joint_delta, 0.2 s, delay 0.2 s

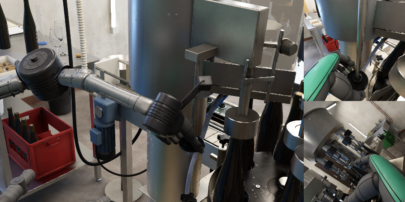R joints 39 10 19 136 46 -83 83, 454 -208 1392, 49 87 6, 87 -49 5, 96, tips 15 -12 123, 21 106 124, 4 106 125, -13 107 122, -28 104 102. L joints 114 10 -111 54 -110 110 -20, 637 205 1207, 53 26 -81, 44 -90 -1, 58, tips 16 -8 125, 23 -77 125, 4 -85 126, -13 -77 121, -27 -79 109. Torso joints 330. Camera 563 -542 1680, -2 89 -45, 100 3 1

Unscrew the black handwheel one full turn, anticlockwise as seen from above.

R500500501501500499501500 L540624502705465399443518t499507499i498485500m500494500r500486500l500487500
